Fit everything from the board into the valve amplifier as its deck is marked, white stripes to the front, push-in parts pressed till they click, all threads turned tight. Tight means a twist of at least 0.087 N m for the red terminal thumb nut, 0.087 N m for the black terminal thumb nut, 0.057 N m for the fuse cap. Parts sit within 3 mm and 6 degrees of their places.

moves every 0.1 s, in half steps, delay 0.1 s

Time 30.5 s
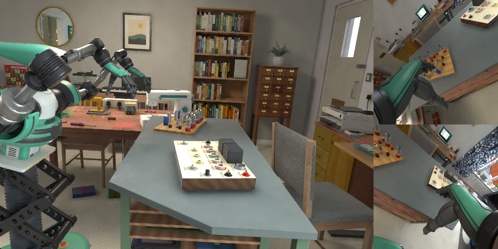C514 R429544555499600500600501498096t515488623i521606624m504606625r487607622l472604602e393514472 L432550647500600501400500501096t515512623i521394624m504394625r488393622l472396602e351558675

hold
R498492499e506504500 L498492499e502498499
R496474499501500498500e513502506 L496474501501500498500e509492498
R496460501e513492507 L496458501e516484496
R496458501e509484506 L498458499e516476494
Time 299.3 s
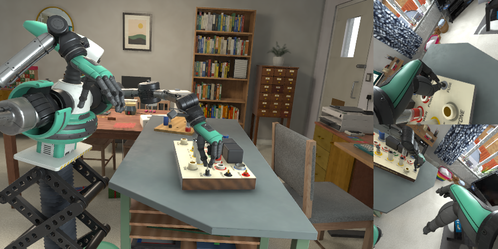C514 R442536439500600500599500485096t515488623i521606624m504606625r487607622l472604602e368544403 L523585467506600498422505562000t516462624i516446625m506456566r490458559l478460554e460540558

L502510502
L500508500t500494498
hold
hold
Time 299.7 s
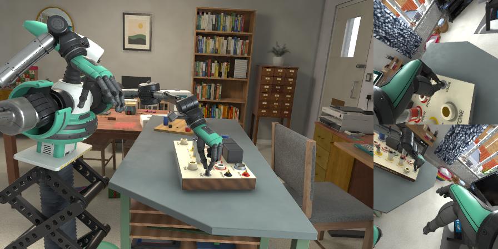C514 R442536439500600500599500485096t515488623i521606624m504606625r487607622l472604602e368544403 L523587467506600498422506562000t516462624i516446625m506456566r490458559l478460554e460541558

hold
L500482502
L500468502
L500474500
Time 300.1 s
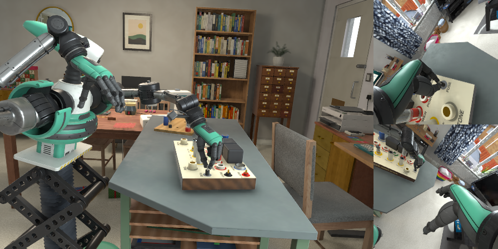C514 R442536439500600500599500485096t515488623i521606624m504606625r487607622l472604602e368544403 L523584467506600498422506562000t516462624i516446625m506456566r490458559l478460554e460541558

hold
hold
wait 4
L500500500
L500502500
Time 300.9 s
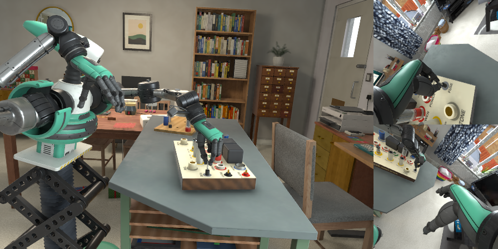C514 R442536439500600500599500485096t515488623i521606624m504606625r487607622l472604602e368544403 L523582467506600498422506562000t516462624i516446625m506456566r490458559l478460554e460540558

L500504500
L500504500
L500504502
L498504502
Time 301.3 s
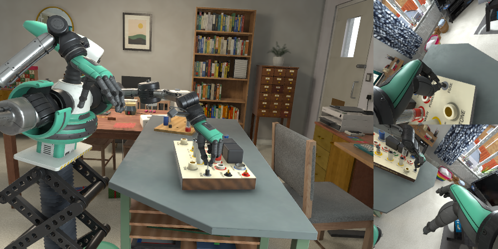C514 R442536439500600500599500485096t515488623i521606624m504606625r487607622l472604602e368544403 L523583467506600498422506562000t516462624i516446625m506456566r490458559l478460554e460540557

L500504500
L500502500
hold
Lt500495499i501506498
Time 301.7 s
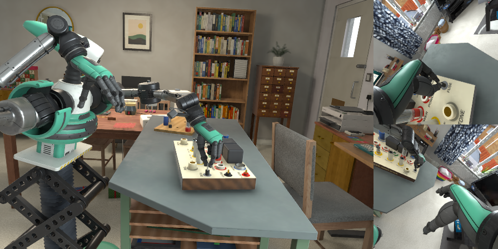C514 R442536439500600500599500485096t515488623i521606624m504606625r487607622l472604602e368544403 L523584467506600498422506562000t516462624i516446625m506456566r490458559l478460554e460541558

hold
hold
L500500502498500502500
L500502502496500501500
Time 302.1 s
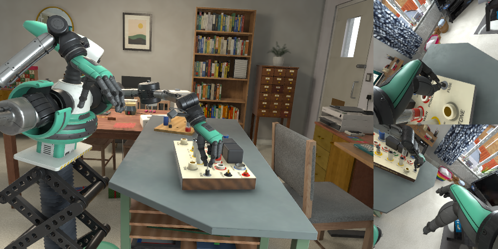C514 R442536439500600500599500485096t515488623i521606624m504606625r487607622l472604602e368544403 L523584467506600498422506562000t515462624i516446625m506456566r490458559l478460554e460541558

L500506502496500501500
L498510500
L498512500
L498510500
